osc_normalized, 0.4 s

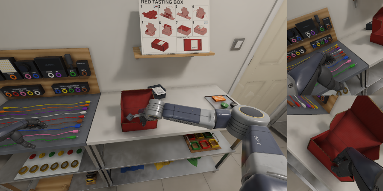R 560 -61 877, 0 0 -100, 98 21 0, 0, tips 15 40 124, 20 54 126, 4 51 125, -13 48 122, -27 49 110. L 497 433 937, 17 -36 -92, -98 6 -20, 80, tips 15 0 125, 21 -94 125, 4 -94 125, -13 -94 122, -27 -94 107. Base. Head -7 36. Camera 121 -9 1396, 81 -10 -58, -12 -99 0

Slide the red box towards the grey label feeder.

[0.018, -0.006, -0.001, 0.010, 0.005, 0.009, 1.00, 0.000, 0.000, 0.000, 0.000, 0.000, 0.000, 0.000, 0.000, 0.000, 0.000, 0.000, 0.000, 0.000, 0.000, 0.000, 0.000, 0.000, 0.000, 0.000, 0.000, 0.000, -0.66, 0.000, 0.000, 0.000, 0.000, 0.000, 0.000, 0.000, 0.000, 0.000, 0.000, 0.000, 0.000, 0.000, 0.000, 0.000, 0.000, 0.000, 0.000, 0.000, 0.000]
